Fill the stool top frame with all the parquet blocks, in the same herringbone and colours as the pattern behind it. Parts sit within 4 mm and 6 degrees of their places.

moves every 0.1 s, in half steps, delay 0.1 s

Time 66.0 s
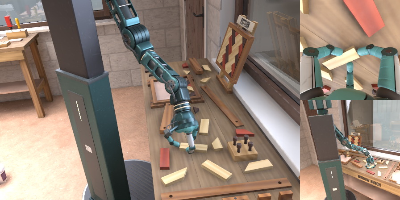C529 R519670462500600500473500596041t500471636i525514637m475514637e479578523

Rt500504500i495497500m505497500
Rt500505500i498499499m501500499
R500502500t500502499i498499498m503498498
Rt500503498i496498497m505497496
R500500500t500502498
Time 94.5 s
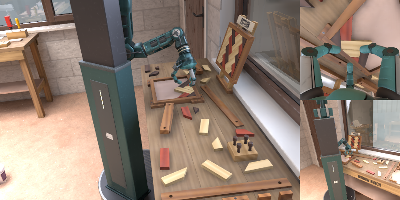C529 R534653570503600502462499593058t500463643i532519644m468519643e461612587

R512472619499486502500t500494506
R500482620501486502500
R494488620500484500500m500500501
R498494619500484500500
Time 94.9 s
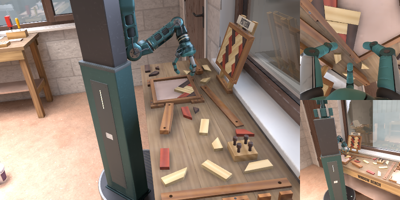C529 R535648595502600501453500588075t500455652i540523652m460523652e467612586

R509498620502482499500t500498500
R515506620502482499500
R517512620500484500500
R512520609501488502500
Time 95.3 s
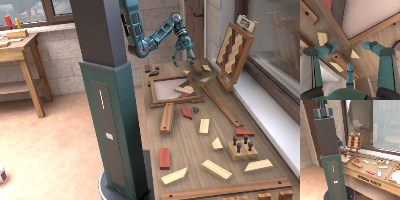C529 R537648620503600500442501582076t500454652i540523652m460523652e476611592

R507526593501490504500
R503532570501492504500
R503532547
R501526525501498502500
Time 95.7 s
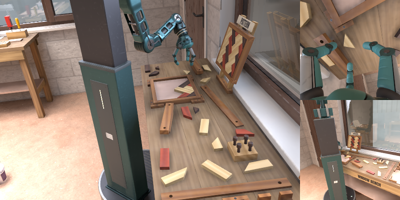C529 R538653637501600500437501578076t500453652i540523652m460523652e483609603

R501518510
hold
hold
hold
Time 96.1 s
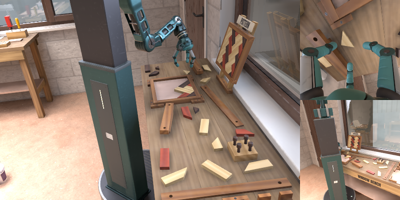C529 R538657640500600500437500577076t500453652i540523652m460523652e484609604

hold
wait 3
R500508500505500505500
R500516500513500511500
R501524498516500512500
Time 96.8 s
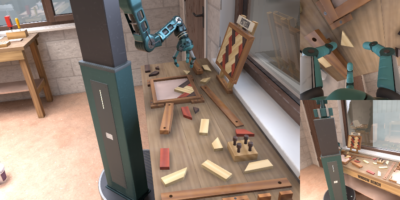C529 R538658640498600503437497577076t500453652i540523652m460523652e484609604

R501528498513500511500
R499528498
R498522501503500503500
R498514501
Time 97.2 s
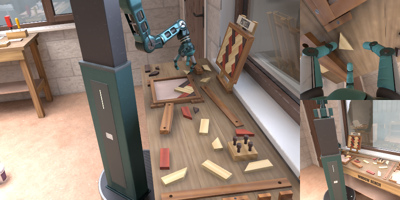C529 R538663640491599510437487577076t500453652i540523652m460523652e484609602

R500508500
R498502501
R496500501
R492500502
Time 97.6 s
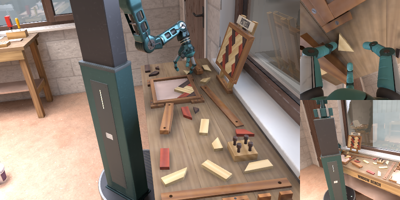C529 R538664640491599511437486577076t500453652i540523652m460523652e484609602

R490500503
R491500505
R493500504
R496500501
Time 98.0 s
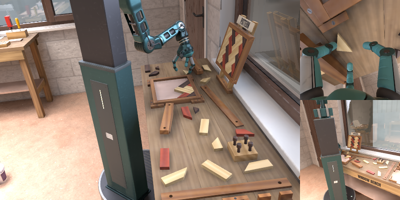C529 R536665640491599510437486577076t500453652i540523652m460523652e483609602

R500498500
R502492499
R502484499
R502482499
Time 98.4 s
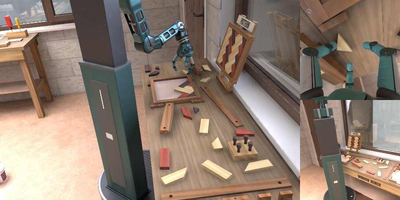C529 R536664640491599510437486577076t500453652i540523652m460523652e483609602

R502484499t500502500i498499499m502499499
R501482498499500498500t500508494i493496492m507496492
R503478495497498497500t500511489i490494487m510494487
R504476491495498495500t500513486i489494486m510494486
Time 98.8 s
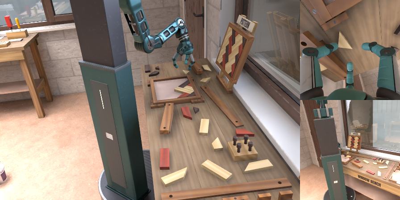C529 R536660640492599510437487577065t500459649i535520648m465520648e483609602

R507478488492496492500t500511490i490494491m509495491
R510492483489496491500i492495496m508495496
R510508483487496491500t500504498i497498499m503499499
R507520488490496494500t500503500i497498500m504498500
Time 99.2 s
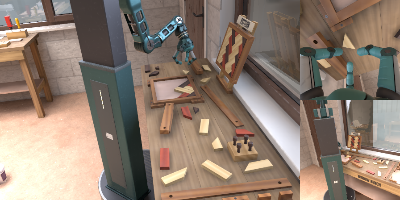C529 R538657637497600504435495576038t500472637i523513637m476514637e483609602

R504522493495498495500t500503500i498499500m502499500
R503520495t500495502i496498498m504498498
R501516498t500502500i499499500m501499500
R500510500
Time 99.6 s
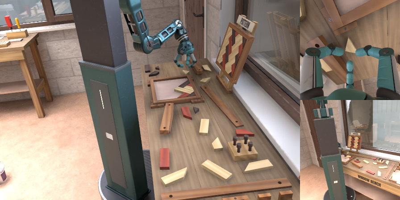C529 R539661635500600500434500575034t500472638i520512636m479512636e482610601

R500506500
hold
hold
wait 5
R500508500
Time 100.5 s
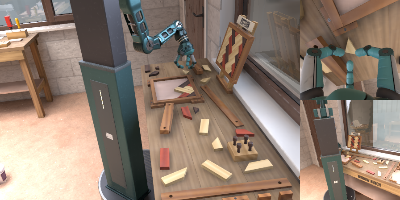C529 R539662635500600500434500575032t500476637i521512637m479512637e482610601

R501518502500498500500
R501526502
R501528502
R500526500
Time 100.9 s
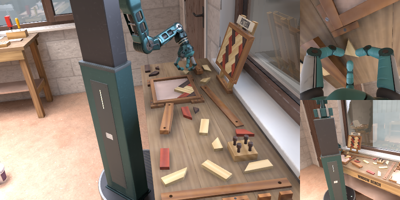C529 R539666636500600500433500574032t500476637i521512637m479512637e482610601

R500522500
R500514500
R500508500t500502500i497498500m503498500
Rt500504500i495497500m505497500
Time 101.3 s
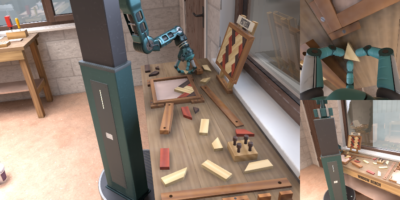C529 R539670636500600500433500574032t500476637i521512637m479512637e482610601

Rt500504500
R500500500t500504500i495497500m505497500
Rt500500499i498499499m502499499
Rt500501498i497498498m502499498
R500500500
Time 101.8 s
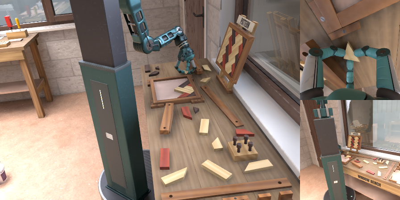C529 R539670636500600500433500574025t500478637i517510637m483510638e482610601

R500486500500498500500i498499498
R499470496500496500500
R498452486500490500500
R494438471500482500500
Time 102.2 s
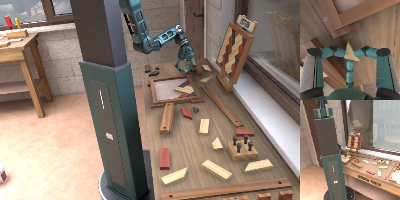C529 R539666635500600500431500573024t500478636i517510636m483510637e481610601

R487434446500462500500
R480440420500444500500
R479464408500436500500
R480490412500438500500
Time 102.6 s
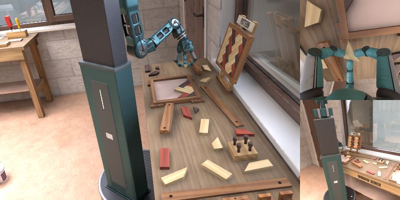C529 R536653623500600500413500549024t500478636i517510636m483510637e474612592

R484514434499452498500
R488526456499468498500
R494526477498484501500
R499520490498494501500
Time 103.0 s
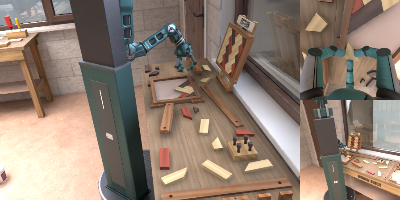C529 R533656610500600500402500520024t500478636i517510636m483510637e460611582

hold
R500504500
hold
hold
hold
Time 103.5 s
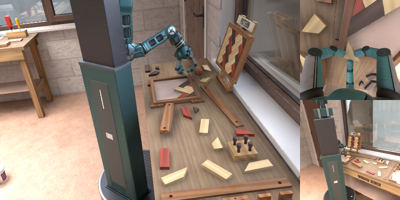C529 R533658609500600500402500519024t500478636i517510636m483510637e459611581

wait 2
R500504500502498499500
R498510501504498499500
R498516499504498501500
R498516499
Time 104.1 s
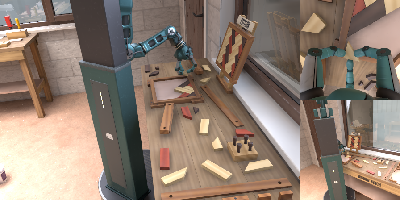C529 R533659609500600501402500518024t500478636i517510636m483510637e458611581

R498514501502500499500
R500514500502500499500
R500518500
R500522500
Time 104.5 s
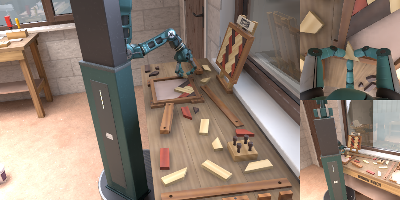C529 R533662609500600503402500518024t500478636i517510636m483510637e457611581

R502518501
R505510503
R507502504
R507500504i498498499m502498498
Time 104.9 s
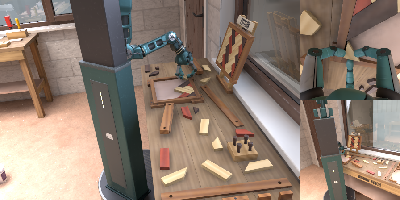C529 R533666610500600503402499518024t500478636i517510636m483510637e457611581

R505500503
R502500501t500501500i499499499m502498499
Rt500500501i499499500m500499500
Rt500499500i501500500m499500500
Rt500498500m498501500
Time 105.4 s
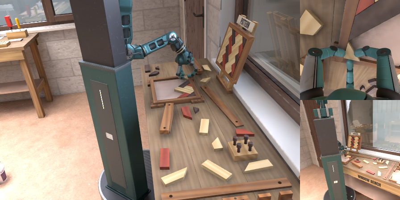C529 R534666610500600503402499518024t500479636i518510637m483510636e458611581

Rt500497499i502501499m497502500
Rt500497500i502501500m497502500
Ri503502500m497502500
hold
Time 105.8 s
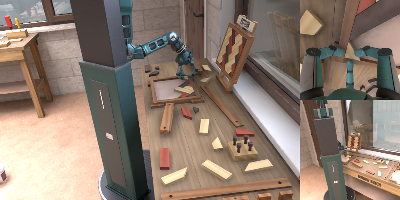C529 R534666610500600503402500518029t500476636i519511636m481511636e458611581

hold
hold
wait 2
R501486502
R504468505500504500500
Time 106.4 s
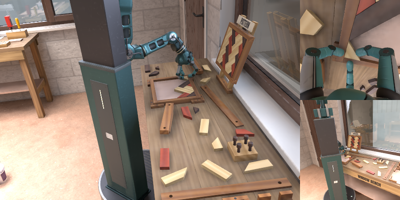C529 R534666610500600503402499518033t500475636i521512637m479512636e458611581

R514452519500512500500
R523444537498522501500t500498500i502501500m498501500
R540444562498536501500t500493500i507504500m493504500
R555452584499550502500t500489506i511507508m489507508
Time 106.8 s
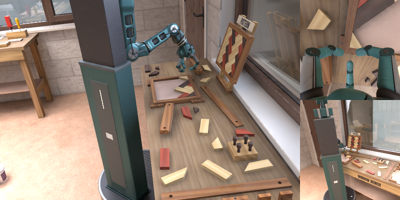C529 R537656615501600502404500529035t500474636i522513637m478513636e464612584

R563468599499560502500t500487511i510506510m489507511
R564486603497562503500i508504509
R559502592496556501500t500494506
R549514578498548501500t500499501
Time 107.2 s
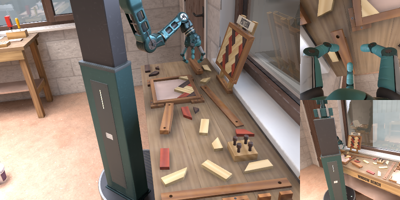C529 R550650636500600501424499565063t500460647i534520647m465520647e486609602

R534522555500534500500t500501500
R522526535500522500500t500500499
R511522516500512500500
R504516507
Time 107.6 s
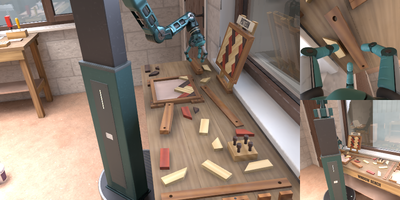C529 R557655646500600499441500581064t500460647i535520647m465520647e498601615

R501510502
hold
hold
hold
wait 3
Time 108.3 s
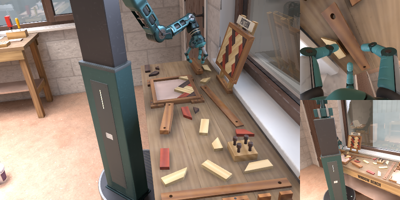C529 R557656647500600500442500581064t500459647i535520647m465520647e499601616

R499510498
R499520498
R498532499
R500536500
R498534501
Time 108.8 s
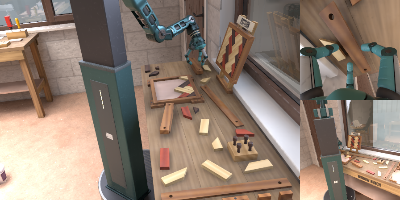C529 R557660646500600500442500581064t500459647i535520647m465520647e499601616

R500526500
R500518500
R500508500
R498502501
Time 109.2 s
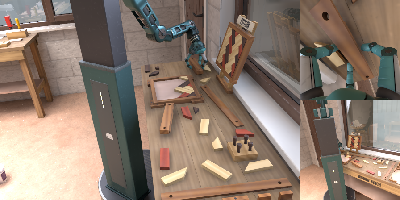C529 R557666646500600500442500581064t500459647i535520647m465520647e499601616

R494500500
R489500499
R485500498
R483500499
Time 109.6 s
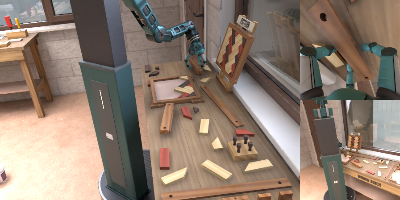C529 R556666646500600500442500581064t500459647i535520647m465520647e498601615

R481500499t500501500
R481500499
R483500499
R487500497
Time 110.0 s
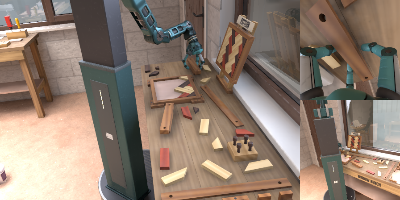C529 R552666646500600500442500581064t500459647i535520647m465520647e496603614

R491500498
hold
hold
R502490501
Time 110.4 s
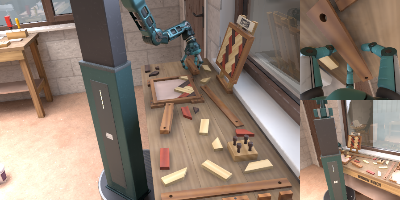C529 R550666646500600500442500581064t500460647i535520647m465520647e494604613

R504478501
R506464500
R504456499
R507452494500508500500
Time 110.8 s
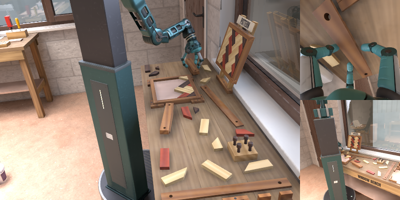C529 R551662646500600500442500581064t500460647i535520647m465520647e494603613

R511458487499516498500t500502497i498499496m502499496
R528468474501532498500t500505493i493496489m507496489
R544482463503548497500i496498493m504498493
R558504461501556498500i496498493m504498493
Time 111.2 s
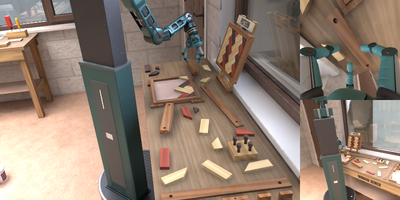C529 R554654643501600500452500588057t500462644i532518643m468518643e497603613

R565524465500556500500t500501498i497498497m503498497
R557532480499542502500t500501498
R540532495499526504500t500502497
R526526503499514502500t500503497
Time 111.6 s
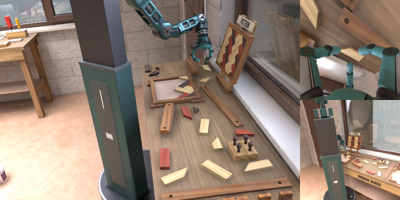C529 R566657636501600501487500599048t500465639i527516636m473516637e509596615

R518520505t500503499
R512512505t500502501i496498498m504498498
R507506502t500500501i499500500m501500500
Rt500501499i498499499m502499499
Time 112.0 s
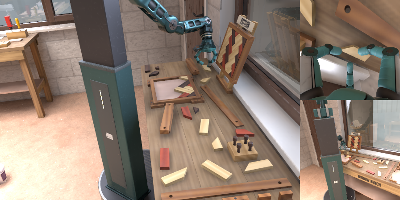C529 R570662637500600500493500600044t500469637i526515636m474515636e516590619

Rt500506496i495497498m505497498
R500500500t500501499i501501501m499501501
hold
hold
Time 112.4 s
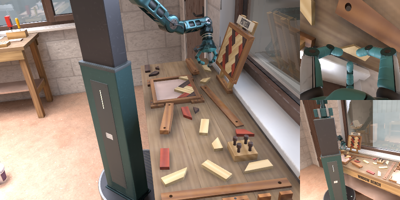C529 R571662637500600500493500600036t500472635i522513635m478513635e516590619

hold
hold
R500508500
R498518501
R498526501
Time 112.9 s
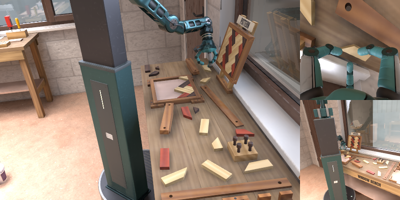C529 R571663637500600500493500600043t500470637i526515636m474515637e516590619

R501528502
R501526502
R500522500
R500514500
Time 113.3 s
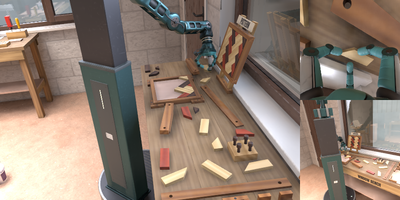C529 R571668637500600500493500600043t500470637i526515636m474515637e518587620

R500506500t500503500i498499500m503499500
Rt500506500i496497500m504497500
hold
Rt500501499i497498499m503499499
